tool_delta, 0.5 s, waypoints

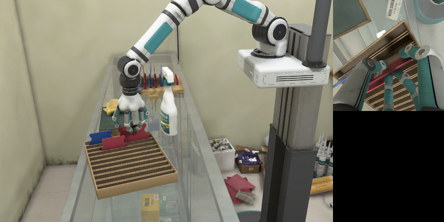R -149 601 1224, -2 100 6, 33 6 -94, 15, tips 0 -14 147, 43 -13 146, 9 13 146, -9 14 147, -43 -14 147. Base. Camera 696, -1 40 92, 100 2 0

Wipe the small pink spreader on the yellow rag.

R500500503500500500485t500508499i493501502m492490493r507489493l509503500 B500500500
